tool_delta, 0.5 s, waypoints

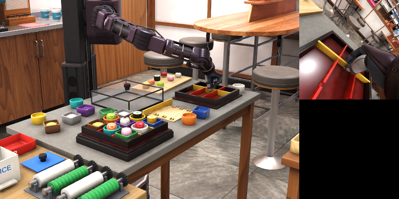R 285 573 1846, 4 100 4, 63 -5 77, 0, tips 13 32 104, 20 44 105, 5 45 105, -9 36 47, -18 35 42. Base. Camera 607, 0 32 95, 100 1 0

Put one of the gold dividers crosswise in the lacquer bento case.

R500500501500500500510t500494500i500505500m500505500r500500500l501499501 B500500501
